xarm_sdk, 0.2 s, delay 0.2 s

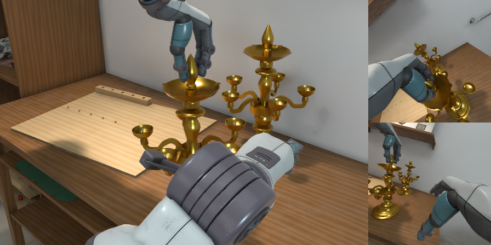R 603 -498 277, 29 43 -86, 88 23 41, 119, tips 21 -14 152, 30 130 154, 6 130 155. L 690 -172 370, 2 2 -100, -94 -34 -3, 25, tips 22 -34 153, 34 -78 155, 9 -80 154. Base. Camera 236 -939 664, 44 79 -42, 86 -50 -3
right.set_servo_cartesian([602.7, -498.1, 276.9, 154.3, -18.2, 113.3])
right.set_gripper_position(850)
right.move_thumb(21.3, -13.6, 151.9)
right.move_index(29.9, 129.6, 153.6)
right.move_middle(5.7, 130.3, 154.5)
left.set_servo_cartesian([690.5, -172.0, 370.3, -178.4, 0.4, -69.9])
left.set_gripper_position(176)
left.move_thumb(22.2, -33.8, 153.2)
left.move_index(33.7, -77.5, 154.8)
left.move_middle(9.1, -80.0, 154.5)
base.move(0.0, 0.0, 0.0)

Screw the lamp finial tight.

right.set_servo_cartesian([602.6, -497.5, 277.3, 154.3, -18.2, 113.3])
right.move_thumb(21.2, -13.5, 151.9)
right.move_index(30.0, 129.5, 153.6)
right.move_middle(5.7, 130.2, 154.5)
left.set_servo_cartesian([689.3, -170.0, 371.3, -178.5, -0.1, -119.0])
left.set_gripper_position(57)
left.move_thumb(22.2, -46.8, 150.2)
left.move_index(32.7, -70.5, 152.8)
left.move_middle(9.1, -74.0, 152.5)
base.move(0.0, -0.1, 0.0)
